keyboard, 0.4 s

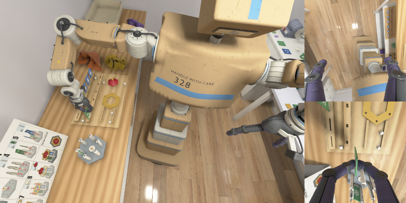R -320 797 378, -1 100 0, 100 1 -6, 0, tips 0 -6 145, 0 9 146. L 367 439 131, 0 100 0, -97 0 23, 126, tips 0 75 146, 0 -74 147. Base. Camera 972, 7 86 50, 100 -8 0

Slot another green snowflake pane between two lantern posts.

R> d45 r22 s84
